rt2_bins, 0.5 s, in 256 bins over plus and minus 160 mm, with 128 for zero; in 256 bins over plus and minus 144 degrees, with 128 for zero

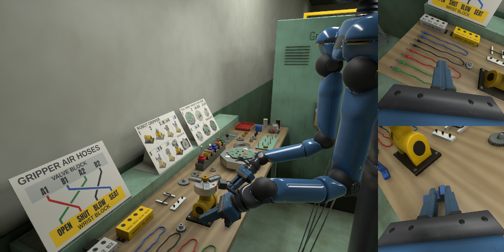R 495 -87 842, 64 51 -58, 62 -78 0, 20. L 539 405 999, 82 5 -57, 5 -100 0, 0. Base. Camera 388 1111 1542, 26 -92 -29, -97 -26 -3

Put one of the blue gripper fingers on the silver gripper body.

0 162 149 197 128 127 134 255 128 128 128 128 128 128 255 128 128 128
